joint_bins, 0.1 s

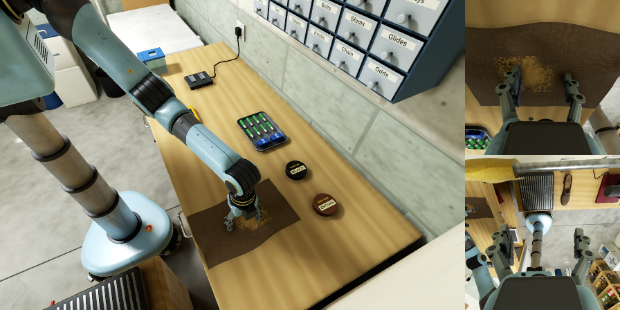R joints 110 -13 3 5 -113 14, 621 -96 1420, 0 0 -100, 0 -100 0, 104. L joints 40 25 38 19 -81 -18, 532 499 888, 0 0 -100, 3 -100 0, 73. Torso joints 609. Camera 810 357 1568, -59 26 -76, 43 90 -3

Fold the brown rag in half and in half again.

135 128 114 129 135 127 255 125 128 134 129 126 129 156 128
